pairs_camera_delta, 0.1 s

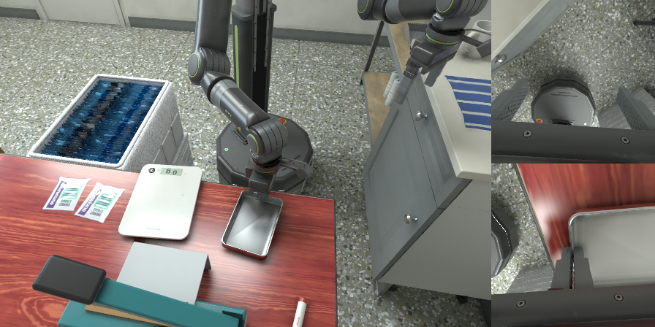R 47 82 775, 1 65 76, -32 72 -61, 2. L 414 -181 738, 1 65 76, -82 44 -37, 110. Camera 665, -1 -65 -76

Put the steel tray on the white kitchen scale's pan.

R: position x=+0 y=-8 z=-10 grip=-2 | L: position x=+0 y=+0 z=+0 rotation rx=-0.1 ry=+0.0 rz=+0.0
